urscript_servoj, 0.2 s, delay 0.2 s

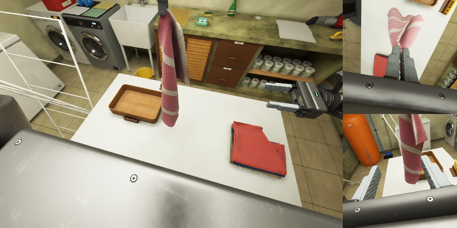R joints 94 71 -113 114 4 47 -105, 456 -221 479, 0 100 -9, 100 0 0, 70. L joints 150 7 -128 85 -73 61 66, 494 140 662, 0 0 -100, 100 0 0, 4. Torso joints 908. Base. Head 15 58. Camera 117 18 789, 51 14 -85, 26 -97 0
servoj([1.6429, 1.2363, -1.9739, 1.9823, 0.0670, 0.8260, -1.8292]) # right
rq_move(92) # right
servoj([2.6229, 0.1297, -2.2304, 1.4804, -1.2813, 1.0720, 1.1449]) # left
rq_move(246) # left
set_torso([0.908])
set_base([0.000, 0.000, 0.0000])
set_head([0.2619, 1.0121])

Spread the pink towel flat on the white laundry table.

servoj([2.6233, 0.1302, -2.2300, 1.4806, -1.2819, 1.0719, 1.1464]) # left
rq_move(255) # left
set_head([0.2605, 1.0127])
